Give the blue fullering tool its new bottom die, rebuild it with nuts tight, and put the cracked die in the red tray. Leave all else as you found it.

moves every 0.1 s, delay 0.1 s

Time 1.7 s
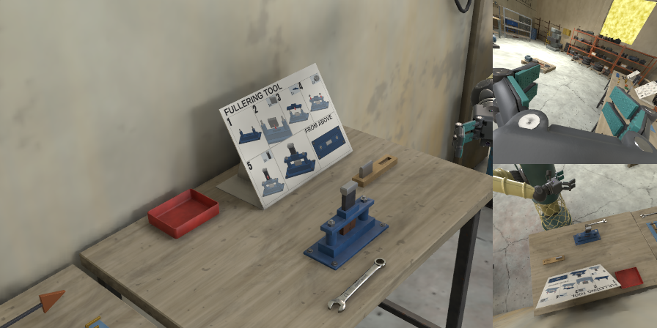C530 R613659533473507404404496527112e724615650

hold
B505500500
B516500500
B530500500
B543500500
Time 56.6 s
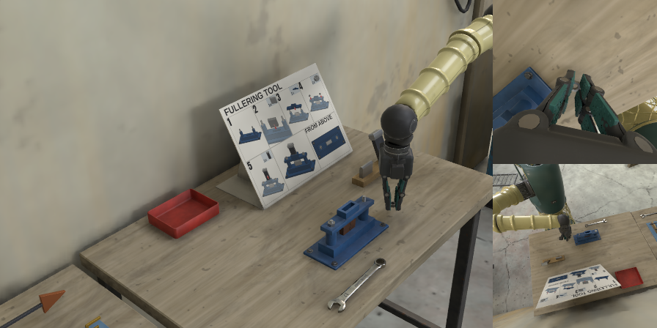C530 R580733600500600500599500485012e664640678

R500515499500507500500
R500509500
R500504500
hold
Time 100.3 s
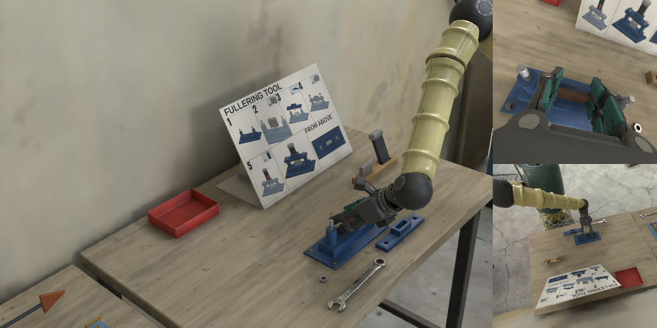C530 R546728574446567551568500573049e628621630

hold
hold
R500488499
R500473499e513488503
R500457499e520482505
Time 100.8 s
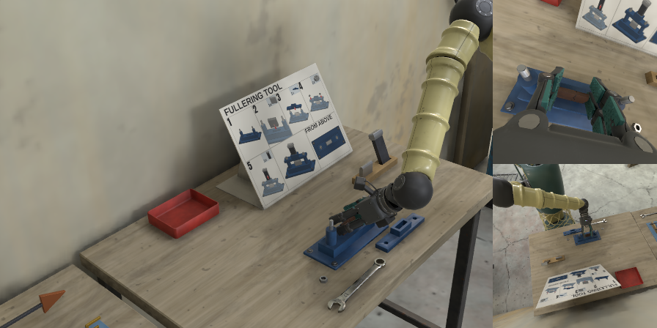C530 R546725574446567551568499573049e630619630

R498450500e523479504
R486453504e518484503
R471462507e507494501
R457479511e495505499
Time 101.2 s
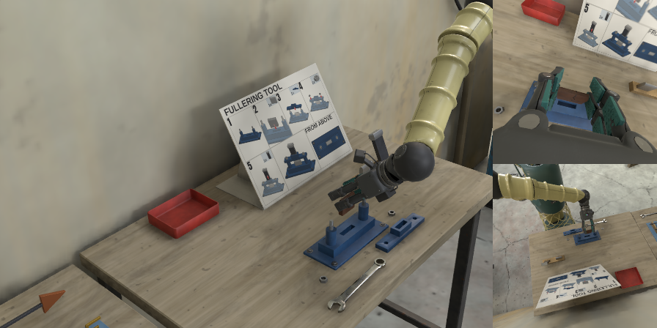C530 R542705574446567551568500573049e637613632

R449494513e485513496
R446500514e480517495
R446501514e479518494
R446501515e478519493
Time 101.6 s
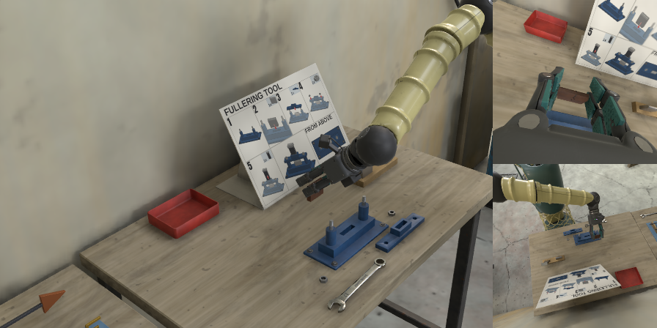C530 R521702580446567551568499573049e629619630

R446502515e478520491
R446501514e477521490
R447501514e477523488
R446501514e476524486
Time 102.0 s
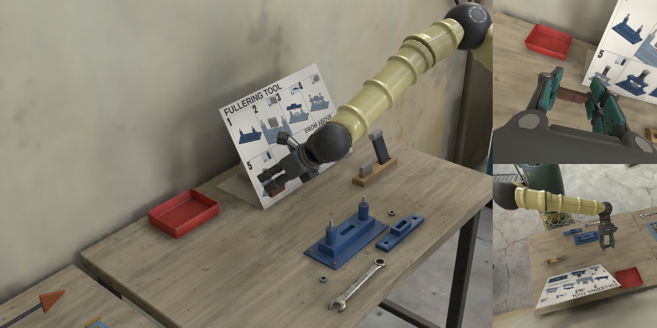C530 R497702587446567551568499573049e619629625

R446502514e475526484
R446501514e475528482
R447501514e474531480
R446501514e474533476
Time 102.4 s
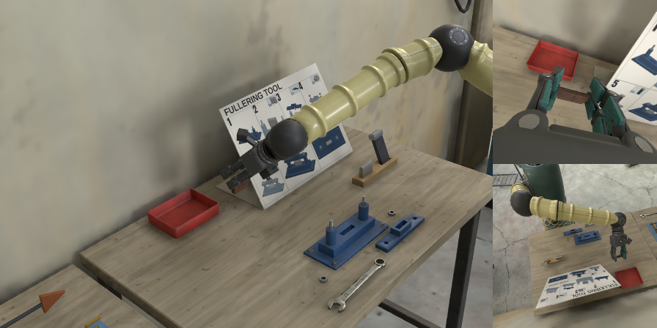C530 R474703594447568551568499573049e608641618

R446502514e473536471
R449505512e474540467
R452507511e474544463
R459518510
